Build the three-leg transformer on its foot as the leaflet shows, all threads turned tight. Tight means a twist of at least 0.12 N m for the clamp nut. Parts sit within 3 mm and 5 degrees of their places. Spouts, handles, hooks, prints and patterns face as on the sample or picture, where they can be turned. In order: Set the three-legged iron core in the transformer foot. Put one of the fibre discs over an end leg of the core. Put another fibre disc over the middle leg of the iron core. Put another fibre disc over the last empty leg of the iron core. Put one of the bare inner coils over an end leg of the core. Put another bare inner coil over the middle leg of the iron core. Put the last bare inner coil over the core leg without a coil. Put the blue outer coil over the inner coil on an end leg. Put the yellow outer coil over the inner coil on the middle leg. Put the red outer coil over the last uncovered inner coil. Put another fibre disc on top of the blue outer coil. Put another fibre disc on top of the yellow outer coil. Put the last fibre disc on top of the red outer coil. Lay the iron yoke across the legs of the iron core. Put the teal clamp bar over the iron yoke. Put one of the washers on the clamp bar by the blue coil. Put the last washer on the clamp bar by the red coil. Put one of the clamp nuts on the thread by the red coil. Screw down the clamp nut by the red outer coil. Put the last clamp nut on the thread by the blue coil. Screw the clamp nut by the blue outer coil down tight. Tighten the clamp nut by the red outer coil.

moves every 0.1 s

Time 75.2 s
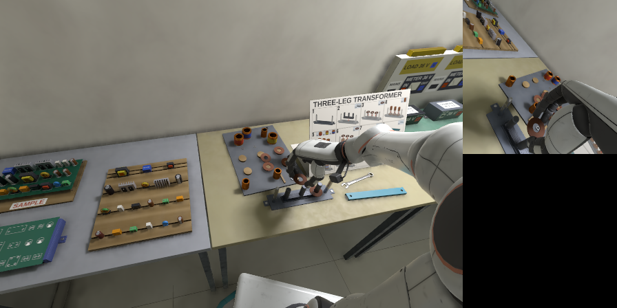C547 R563649362498600501440498580040t521535677i534596678m509596678r486560580l469559573e550530260

R511509490
hold
R501500499
hold
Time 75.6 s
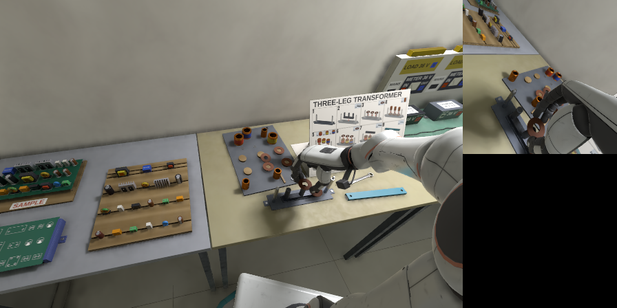C547 R566651360499600500440499580040t521535677i534596678m509596678r486560580l469559573e551530260

R500500500500501500500
R500500499
R500499499500500500500
R501502500499500500500
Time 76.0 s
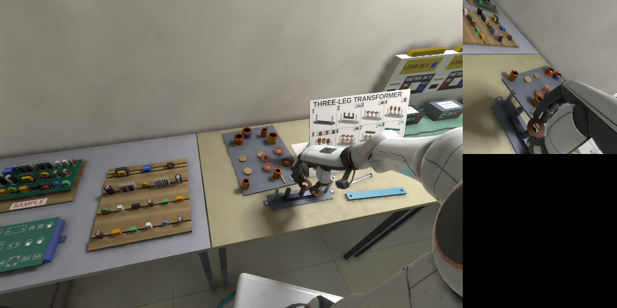C547 R566651360499600500440500580040t521535677i534596678m509596678r486560580l469559573e551530260

R501507500497500501500
R501511500497500501500
R501512499498500501500
R500512499
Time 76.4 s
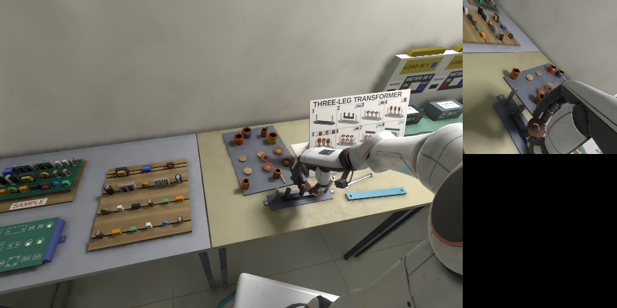C547 R566655360498600496440502580040t521535677i534596678m509596678r486560580l469559573e553531264

R500515499
R500518500
R500521499
R500519499
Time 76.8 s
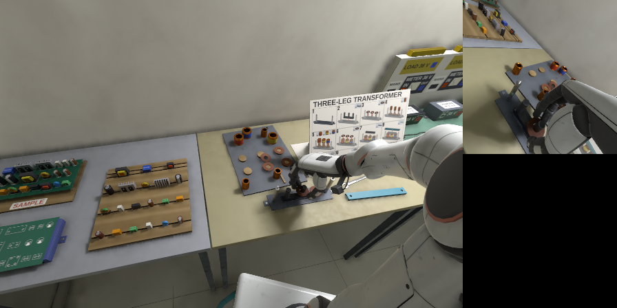C547 R566663360498600496440502580040t521535677i534596678m509596678r486560580l469559573e556532269

R500513499
R500507499
hold
hold
